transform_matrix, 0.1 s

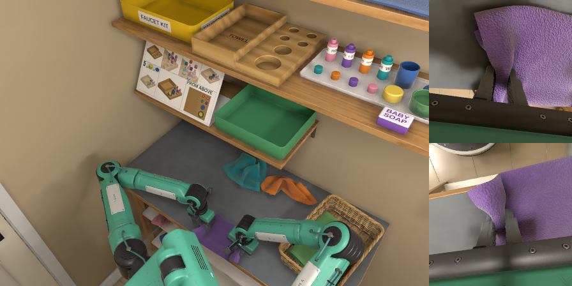R 407 46 19, -1 16 -99, -2 99 16, 14. L 407 219 20, 1 -17 -99, 2 -99 17, 20. Base. Camera -182 -349 1362, 54 45 -71, 62 -79 -4
right matrix: -1.000 -0.017 -0.014 0.407 -0.019 0.986 0.164 0.046 0.011 0.164 -0.986 0.019; gripper: 0.014
left matrix: 1.000 0.022 0.009 0.407 0.023 -0.986 -0.165 0.219 0.005 0.165 -0.986 0.020; gripper: 0.020
base: 0.000 0.000 0.000

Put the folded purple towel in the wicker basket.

right matrix: -1.000 -0.017 -0.013 0.408 -0.019 0.988 0.156 0.044 0.011 0.156 -0.988 0.026; gripper: 0.007
left matrix: 1.000 0.023 0.006 0.408 0.024 -0.988 -0.155 0.220 0.003 0.155 -0.988 0.026; gripper: 0.010
